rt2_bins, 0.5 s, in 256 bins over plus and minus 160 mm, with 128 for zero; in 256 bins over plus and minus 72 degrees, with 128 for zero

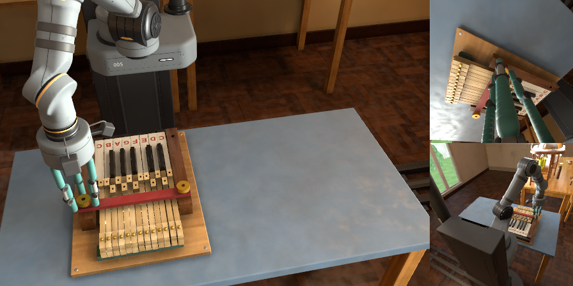R 532 -126 86, 1 -1 -100, -34 -94 0, 38. Base. Camera 1217 46 840, -73 13 -67, 18 98 0

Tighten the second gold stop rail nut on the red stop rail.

0 128 128 128 127 128 230 179 128 128 128
